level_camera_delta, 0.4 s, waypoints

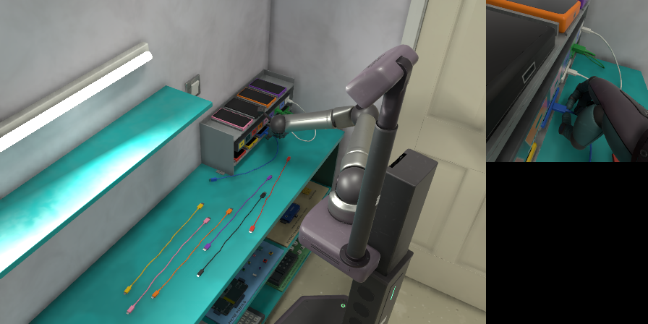R 134 1310 1746, -38 89 26, 56 0 83, 0, tips 17 37 107, 18 58 108, 6 44 74, -10 40 66, -21 39 59. Base. Camera 2165, 1 64 77, 100 -1 0

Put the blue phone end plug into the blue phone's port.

R487500505500500500501t500504498i501497498m499500500r500500500l500500500 B500500500
